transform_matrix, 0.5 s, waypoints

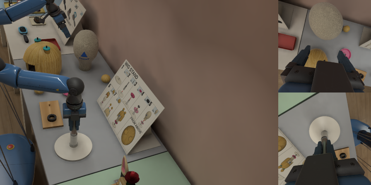R 468 -305 888, 0 -1 -100, -100 -3 0, 17. L 433 332 1033, 40 14 -91, 32 -95 -1, 94. Base. Camera 424 -1248 1826, 25 76 -60, 97 -20 15
right matrix: 0.031 -1.000 0.002 0.468 -0.999 -0.031 -0.007 -0.305 0.007 -0.002 -1.000 0.888; gripper: 0.017
left matrix: 0.862 0.316 0.397 0.433 0.284 -0.949 0.138 0.332 0.421 -0.006 -0.907 1.033; gripper: 0.094
base: 0.000 0.000 0.000

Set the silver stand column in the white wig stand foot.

right matrix: -0.907 -0.420 -0.006 0.465 -0.420 0.907 -0.005 -0.303 0.008 -0.002 -1.000 0.888; gripper: 0.000
left matrix: 0.861 0.316 0.399 0.432 0.285 -0.949 0.137 0.333 0.422 -0.005 -0.907 1.032
base: 0.000 0.000 0.001
